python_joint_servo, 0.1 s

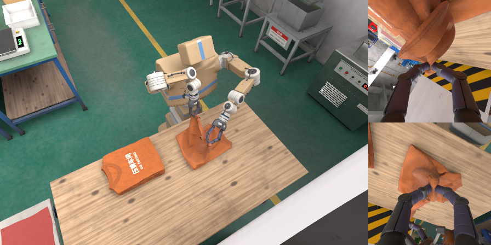R joints 144 13 -95 125 -73 34 91, 300 -124 1013, 21 -5 -98, -37 92 -13, 3, tips 0 -1 145, 0 18 145. L joints 110 5 -101 80 -30 1 59, 515 -132 1012, 37 -74 -56, 55 66 -51, 0, tips 0 10 145, 0 -6 146. Torso joints 403. Base. Camera 1003 -573 2178, -49 26 -83, 46 89 1
right.servo_j([2.519, 0.229, -1.663, 2.173, -1.273, 0.598, 1.589])
right.gripper.move(0.003)
right.move_thumb(0.000, -0.001, 0.145)
right.move_index(0.000, 0.018, 0.145)
left.servo_j([1.918, 0.081, -1.755, 1.396, -0.515, 0.020, 1.035])
left.gripper.move(0.000)
left.move_thumb(0.000, 0.010, 0.145)
left.move_index(0.000, -0.006, 0.146)
torso.move(0.403)
base.move(0.000, 0.000, 0.000)

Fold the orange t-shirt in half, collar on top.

right.servo_j([2.482, 0.216, -1.628, 2.166, -1.313, 0.583, 1.595])
right.gripper.move(0.001)
right.move_thumb(0.000, 0.028, 0.122)
right.move_index(0.000, -0.027, 0.116)
left.servo_j([1.913, 0.097, -1.758, 1.414, -0.510, 0.014, 1.030])
left.move_thumb(0.000, -0.021, 0.125)
left.move_index(0.000, 0.037, 0.110)
